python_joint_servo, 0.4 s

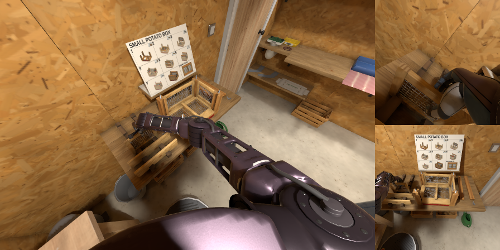R joints 59 -5 -87 53 42 -43 40, 546 176 150, -4 6 -100, 84 54 0, 39, tips 12 13 105, 17 65 105, 3 66 105, -10 66 102, -23 68 92. Torso joints 925. Base. Head -11 54. Camera 123 -15 756, 57 -11 -81, -20 -98 0
arm.servo_j([1.034, -0.093, -1.517, 0.921, 0.735, -0.751, 0.692])
arm.gripper.move(0.039)
arm.move_thumb(0.012, 0.013, 0.105)
arm.move_index(0.017, 0.065, 0.105)
arm.move_middle(0.003, 0.066, 0.105)
arm.move_ring(-0.010, 0.066, 0.102)
arm.move_little(-0.023, 0.068, 0.092)
torso.move(0.925)
base.move(0.000, 0.000, 0.000)
head.move(-0.199, 0.950)

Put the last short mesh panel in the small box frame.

arm.servo_j([1.034, -0.094, -1.517, 0.920, 0.735, -0.750, 0.692])
arm.gripper.move(0.024)
arm.move_thumb(0.012, 0.022, 0.105)
arm.move_index(0.017, 0.057, 0.105)
arm.move_middle(0.003, 0.057, 0.105)
arm.move_ring(-0.010, 0.056, 0.102)
arm.move_little(-0.023, 0.059, 0.092)
